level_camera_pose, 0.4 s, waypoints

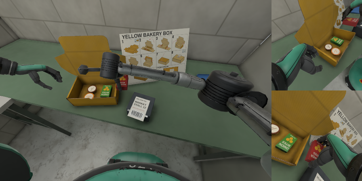R -76 369 348, 6 100 7, 2 -7 100, 85, tips 15 -4 125, 21 98 127, 4 94 125, -13 95 122, -27 93 108. L -419 374 336, 36 91 -20, -47 -1 -88, 40, tips 15 -19 124, 21 -74 125, 4 -74 125, -13 -75 121, -28 -77 110. Base. Head 4 46. Camera 504, -1 79 61, 100 1 0
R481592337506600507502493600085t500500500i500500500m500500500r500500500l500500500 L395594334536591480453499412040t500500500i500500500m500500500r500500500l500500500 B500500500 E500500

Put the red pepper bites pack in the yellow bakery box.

R455597339505600508492493599070t499510501i499500500m500495500r500497500l499501500 L395593334t500501500r500499500l499500500 E499500
